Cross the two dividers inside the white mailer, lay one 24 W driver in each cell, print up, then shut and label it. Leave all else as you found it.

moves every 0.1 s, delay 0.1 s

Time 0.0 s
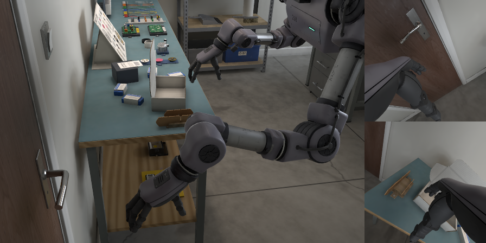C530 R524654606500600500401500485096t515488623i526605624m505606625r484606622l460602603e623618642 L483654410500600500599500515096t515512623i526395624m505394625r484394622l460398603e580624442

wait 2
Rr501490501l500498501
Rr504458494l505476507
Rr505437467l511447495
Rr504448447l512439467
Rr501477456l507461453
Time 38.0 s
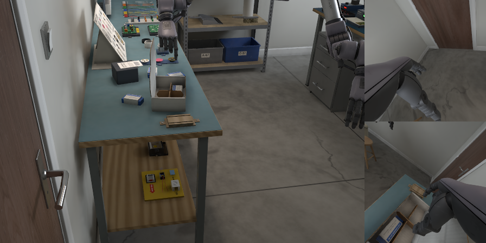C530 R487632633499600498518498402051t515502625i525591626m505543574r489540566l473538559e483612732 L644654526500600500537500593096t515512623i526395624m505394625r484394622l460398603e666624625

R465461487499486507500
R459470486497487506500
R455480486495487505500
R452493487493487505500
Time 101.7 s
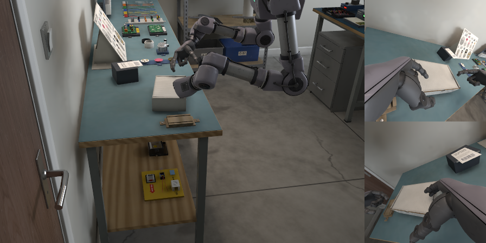C530 R504660660517550415404526496096t515488623i526605625m505606625r489540566l473538559e601637698 L504660602518550585596474495032t515486624i523421626m505456574r489460566l473462559e601637562

R474504520511499517500t500513501i499490501m500490500
R470505523513498519500t500511500i499490500m500489500
R469505524515498521500t500509500i499490500m500489500
R468506524516498522500t500509500i499490500m500489500
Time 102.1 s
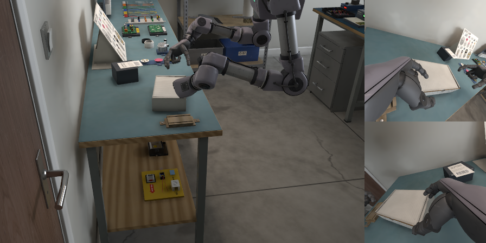C530 R493662668505566425400503495076t515503625i525592626m505595625r489540566l473538559e595637702 L504660602518550585596474495032t515486624i523421626m505456574r489460566l473462559e601637562

R468506524516499522500t500510500i499490500m500489500
R469506524515499521500t500511500i499490500m500489500
R469505524515499521500t500510500i499490500m500489500
R469506523516500520500t500509500i499489500m500489500
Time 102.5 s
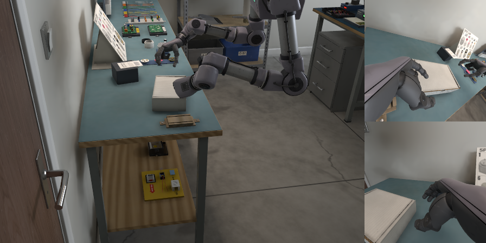C530 R479665679485580442404475490051t515515625i523580626m505581626r489540566l473538559e590637706 L504660602518550585596474495032t515486624i523421626m505456574r489460566l473462559e601637562

R468506523517500521500t500509500i499489500m500489500
R469506523517500520500t500510500i499494500m500489500
R469505523517501520500t500504500i499494500m500494500
R470506523517501519500t500504500m500496500
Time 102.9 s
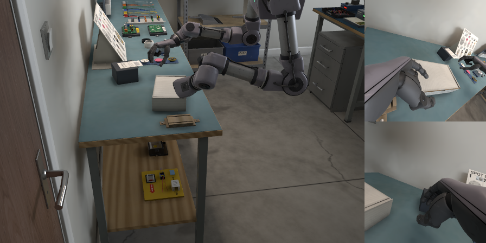C530 R466668690462584461414452481027t515526625i522568626m505567626r489540566l473538559e584638707 L504660602518550585596474495032t515486624i523421626m505456574r489460566l473462559e601637562

R475505518514501516500t500503499i500495499m500498499
R481503514511501512500t500509498i500495499m500495499r500501498l500500499
R489502508507501507500t500501500i500500499m500499500r500501500l500500501
Ri500502500m500501500r500500501
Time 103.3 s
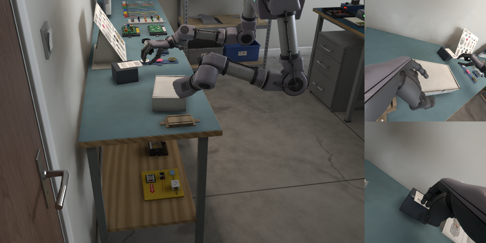C530 R455669698444580477425440472016t515531624i522563625m505563625r489540565l473538558e579637708 L504660602518550585596474495032t515486624i523421626m505456574r489460566l473462559e601637562

R500501500
hold
R499500500
R494501497
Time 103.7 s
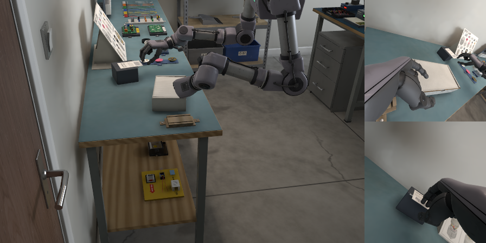C530 R455670698444580478426440471021t515529625i522565625m505565625r489540566l473538560e579637708 L504660602518550585596474495032t515486624i523421626m505456574r489460566l473462559e601637562

R488502494
R485502493
R486500494
R489499495
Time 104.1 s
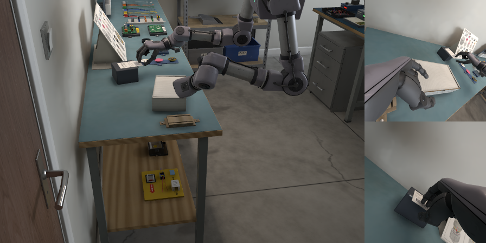C530 R450670696444580478426440471021t515529625i522565625m505565625r489540566l473538560e574638704 L504660602518550585596474495032t515486624i523421626m505456574r489460566l473462559e601637562

R491499496
R494499498
hold
R500501500
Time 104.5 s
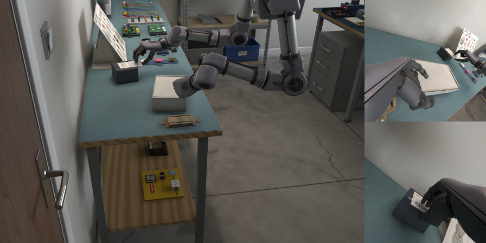C530 R447670695444580478426440471021t515529625i522565625m505565625r489540566l473538560e571638703 L504660602518550585596474495032t515486624i523421626m505456574r489460566l473462559e601637562

hold
Rt500503500i500499500m500499500
Rt500506500i500496500m500496500
hold
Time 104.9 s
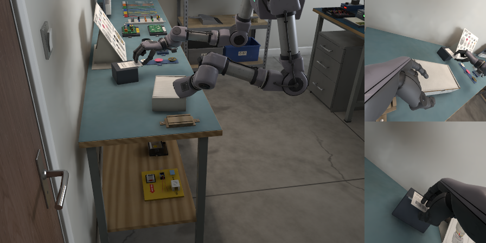C530 R447670695444580478425440471018t515531625i522564625m505564625r489540566l473538560e571638703 L504660602518550585596474495032t515486624i523421626m505456574r489460566l473462559e601637562

Rt500506500i500496500m500496500
Rt500505500i500496500m500496500
Rt500505500i500496500m500496500
Rt500501499i500495500m500501500
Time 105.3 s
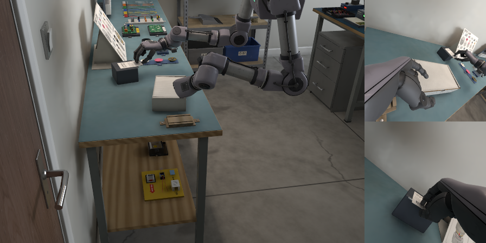C530 R447670695444580478426440471009t515536625i522559625m505560626r489540566l473538560e571638703 L504660602518550585596474495032t515486624i523421626m505456574r489460566l473462559e601637562

Ri500495500m500501500
Rt500504498i500499499m500498499
Rt501509498i500498499m500495499r500500498l500500498
R500500500t501512497i500497498m500495498r500500497
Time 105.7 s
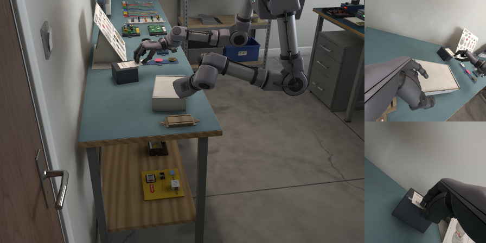C530 R447670695444580478426440471008t515536624i521558625m505560625r489540566l473538559e571638703 L504660602518550585596474495032t515486624i523421626m505456574r489460566l473462559e601637562

R500498500m500495498l500500497
R500495500t501508498r500500497
R501492500i500495498m500495498r500500497l500500498
R502488501l500500498
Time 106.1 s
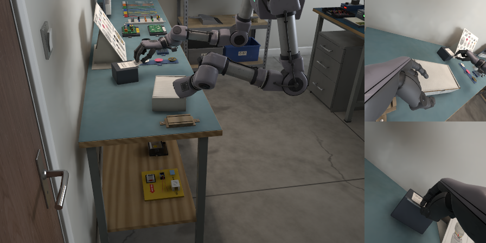C530 R447668695444580478426440471000t515543623i521557625m505558624r489540562l473538556e572638703 L504660602518550585596474495032t515486624i523421626m505456574r489460566l473462559e601637562

R506481502r500500497l500500498
R508474503l500500498
R509466504500501500500t500503499r500501497l500501498
R509461504m500499500l500501498
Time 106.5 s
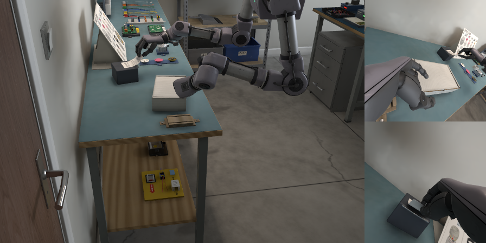C530 R450658696444580479425440472000t515543623i521556624m505556624r489540559l473538554e575638705 L504660602518550585596474495032t515486624i523421626m505456574r489460566l473462559e601637562

R510458504r500501498l500501498
R509457501500498500500r500501498l500501498
R503466485499493497500
R495477466499486495500i500498500r500501499l500501499
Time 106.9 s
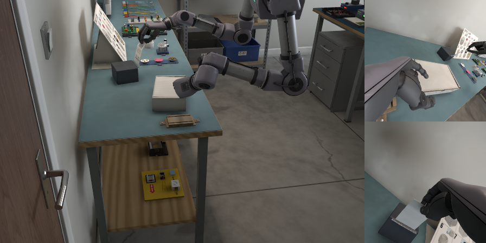C530 R453642695446581477425441469000t515543623i521555624m505556624r488542556l472540551e575637709 L504660602518550585596474495032t515486624i523421626m505456574r489460566l473462559e601637562

R489484453499482494500r500501499
R487487450499480494500
R488488452498480494500t500504499i500497499m500498499
R489489455498481494500
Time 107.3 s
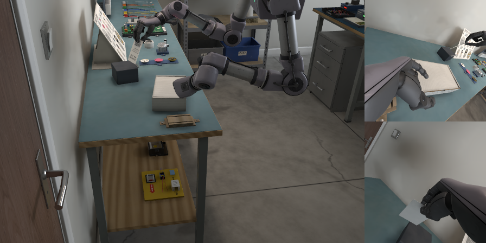C530 R449636675461584463431446451000t515543623i521555625m505556624r488543555l472540551e559636699 L504660602518550585596474495032t515486624i523421626m505456574r489460566l473462559e601637562

R491491461499483494500
R493494470499487496500
R496496483499493498500
hold
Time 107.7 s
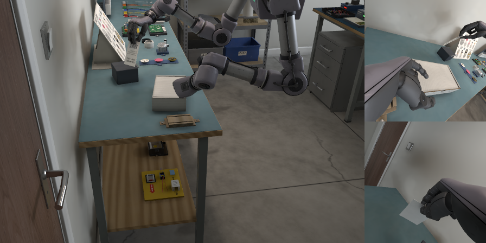C530 R446633662473585456438449440000t515543623i521555624m505556624r488543555l472540551e547633691 L504660602518550585596474495032t515486624i523421626m505456574r489460566l473462559e601637562

hold
hold
hold
B499500500
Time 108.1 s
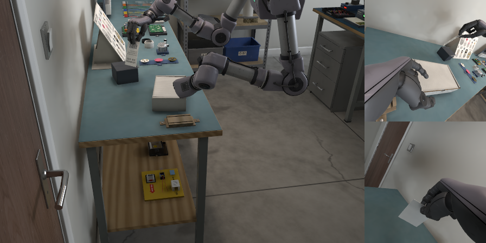C530 R446633662473585455438449440000t515543623i521555624m505556624r488543555l472540551e547633691 L504660602518550585596474495032t515486624i523421626m505456574r489460566l473462559e601637562

B492496500
B480488500
B466480500
B456474500
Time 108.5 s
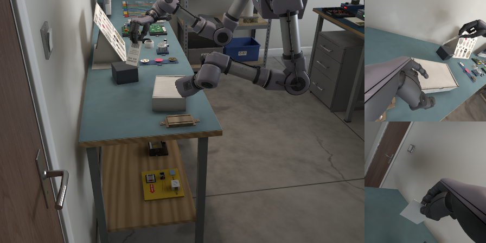C530 R453633666473585455438449440000t515543623i521555624m505556624r488543555l472540551e554633695 L510660606518550585596474495032t515486624i523421626m505456574r489460566l473462559e608637566

B450471500
B449471500
R500500500 B453474500
B464479500
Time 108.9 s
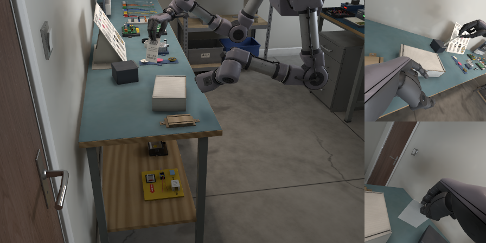C530 R474633677473586456438450440000t515543623i521555624m505556624r488543555l472540551e575633706 L532660618518550585596473495032t515486624i523421626m505456574r489460566l473462559e629637577

B477487500
hold
hold
hold
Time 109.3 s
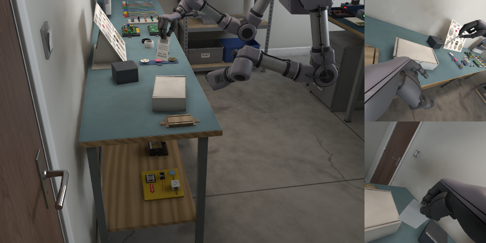C530 R480633680473585455438449440000t515543623i521555624m505556624r488543555l472540551e581633709 L538660620518550585596474495032t515486624i523421626m505456574r489460566l473462559e635637580

hold
hold
hold
hold
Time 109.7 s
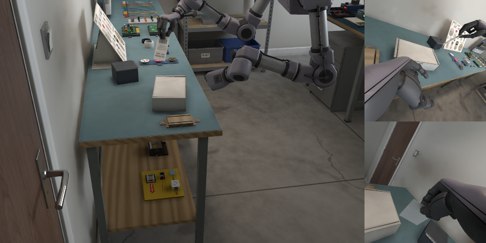C530 R480633680473585455438449440000t515543623i521555624m505556624r488543555l472540551e580633709 L537660620518550585596474495032t515486624i523421626m505456574r489460566l473462559e634637580

L492499497498503506500t500497500i500504499
R500500499500499500500 L484498494497507512500t500494500i499507499
R501502490499496501500 L475496490495510518500t500491500i499510499
R502504481497492502500 L471496488494512521500t500489500i499511500
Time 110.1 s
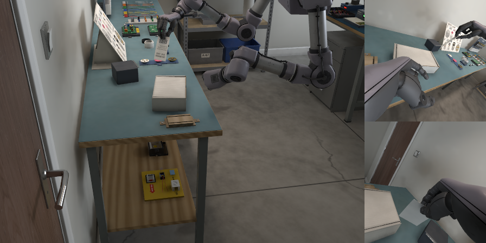C530 R480633679474585454440449439000t515543623i521555624m505556624r488543555l472540551e580633708 L531660618517555581598488487024t515481624i523428625m505456574r489460566l473462559e629638575

R504508472496488503500i500497499m500499500 L469496487493513522500t500490500i499511500
R504509466495485504500 L469496487493513523500t500490500i499509500
R504508463494484505500 L469495488494512523500t500495500i500504500
R505509463494484505500 L470496487494512523500t500497500i500502500
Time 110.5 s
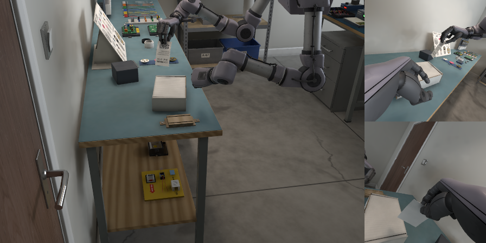C530 R481637665479580444455442432000t515543623i521555624m505556625r488543555l472540551e578632703 L519658613512567573594517469007t515470624i522439625m505456574r489460566l473462559e617637567

R506510463494484505500t500505498 L470496487493512523500t500501500
R504509463494484505500 L471495487493511523500t501496499i500505499m500500499r500500499
R505509463494484505500 L470495487493511523500t500499500i500501500m500501500r500500501
R505508463494484505500i500496499 L471496487494511523500t500499500i500501500r500500501
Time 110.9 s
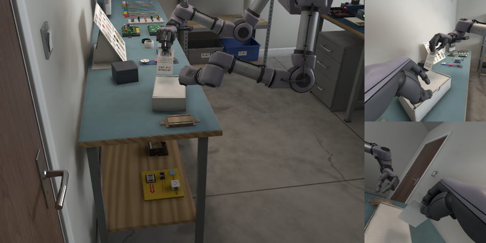C530 R483640650487574434476433430000t515543623i521555624m505557625r488543555l472540551e573629696 L506657608500575566578541453003t515467624i521442625m505456574r489460566l473462559e604635562

R506509463494484505500 L470496487494512523500t500494499i499505499m500500499r500500499l500500499
R506508464494485505500 L471496486494511523500t500501500i500499500m500499500r500500499l500500501
R506509469495488504500 L471496486493511524500t500500501
R504507476497491503500 L474496487493510523500t500502501m500500501r500500501
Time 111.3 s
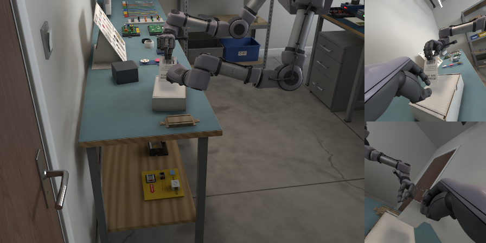C530 R486644635496568427495427432000t515543623i521555625m505557625r488543555l472540551e566624690 L493655602485578561551559438003t515467624i521442625m505456574r489460565l473462560e591632559

R503504487498495502500 L478497489495509519500
R501501496 L482498491496507515500
L490499495498503509500
L497500499499501503500
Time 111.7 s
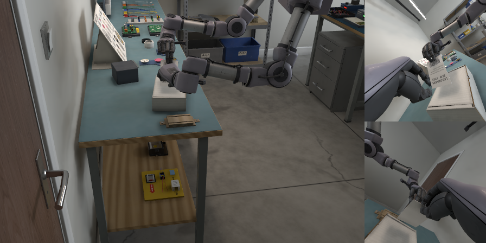C530 R487645631498566425500425434000t515543623i521555625m505557625r488543555l472540551e564623688 L485654599473576559531565430004t515467625i522441625m505456575r489460566l473462560e583629558

hold
hold
R499511500501500499500 L500500504
R499521501 L500501508
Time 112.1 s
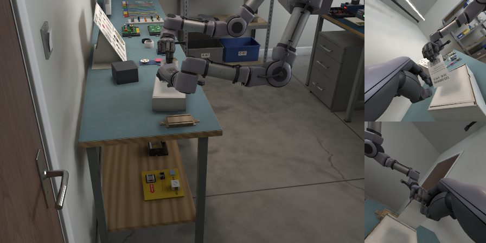C530 R487646631499567426499426433000t515543623i521555625m505557625r488543555l472540551e564622688 L485654599474577559531564430004t515467625i522441625m505456575r489460566l473462560e583629559

R499524508 L500503514
R499519516 L500504519
R500519520 L500505524
R500520518 L500506526
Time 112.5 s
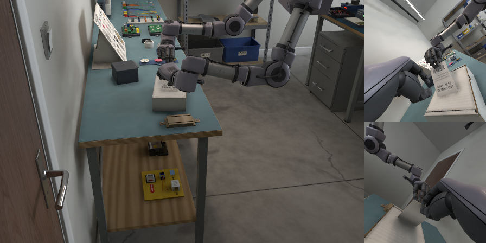C530 R486655636499567426499426433000t515543623i521555625m505557625r488543555l472540551e562622693 L485656606473576559531564430004t515467625i522441625m505456575r489460566l473462560e583631565

R500523515 L500509527
R500523513 L500512527
R500523510 L500514525
R500520506 L500516522
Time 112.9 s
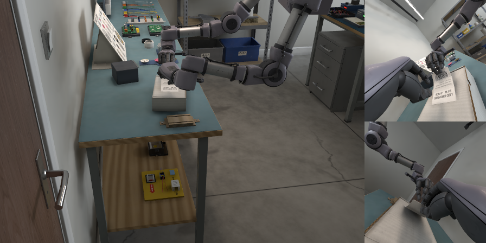C530 R487664642499567426499426433000t515543623i521555625m505557625r488543555l472540551e557619697 L485660617474576559531564430004t515467625i522441625m505456575r489460566l473462560e583634574

R499512503 L500517517
L500518511
L500518507
R500500499 L500517504
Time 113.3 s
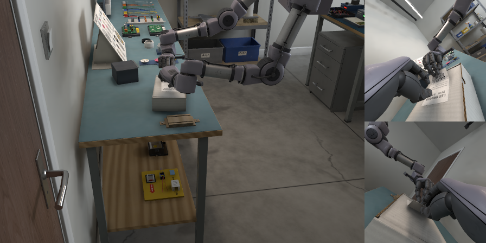C530 R487667642499567426499426433000t515543623i521555625m505557625r488543555l472540551e555616698 L486668623474576559531564430004t515467625i522441625m505456575r489460566l473462560e583635580

L499511501
L500506500
L501499501t499505501
L501492503t498507502
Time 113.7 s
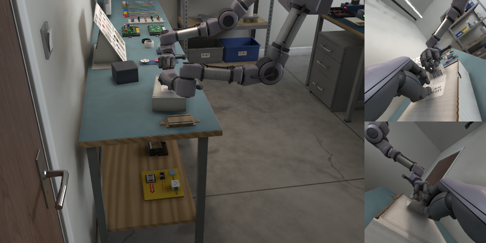C530 R487667642499567426499426433000t515543623i521555625m505556625r488543555l472540551e555616697 L485670623474577559531564430000t516463623i522441625m505456575r489460566l473462560e582634580

L500489507t498507501
L499490511t499502500
L500497515t500499500
L500503515
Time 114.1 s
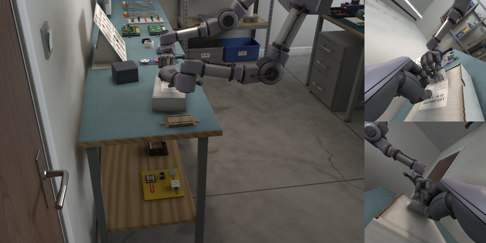C530 R486667642499567426499426433000t515543623i521555625m505557625r488543555l472540551e555616697 L485666627474577559531564430005t514468624i522441625m505456575r489460566l473462560e583635583

L500510510
L500513505
L500511502
hold
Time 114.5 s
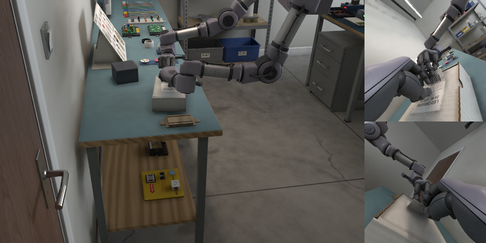C530 R487667642499567426499426433000t514543623i521555625m505556625r488543555l472540551e555616697 L485670629473577559531564430000t515461623i522441625m505456575r489460566l473462560e582635585

Lt500506501
L501503502t500508502
Rt501504499i500498499 Lt499509502
Rt500501500i500499500 L501504501t499511502
